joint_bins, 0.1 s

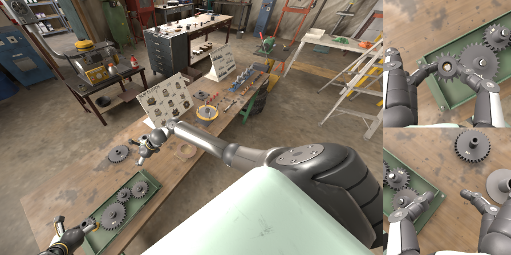R joints 29 20 -35 91 -62 -40 134, 583 -9 139, 34 50 -80, 86 -52 5, 46, tips 0 -32 144, 23 103 129, 0 31 146, -23 103 129. L joints -28 26 9 125 -43 -52 134, 422 290 103, 56 -10 -82, -23 -97 -4, 24, tips 0 22 144, 23 -86 142, 0 -20 146, -23 -78 145. Torso joints 935. Base. Camera 120 -42 799, 55 -36 -75, -55 -84 0

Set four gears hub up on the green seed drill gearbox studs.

128 128 128 128 128 128 128 93 128 128 128 128 128 128 128 128 128 128 128 128 127 128 128 126 132 132 123 20 128 128 128 128 128 128 128 128 128 128 128 128 128 128 128 128
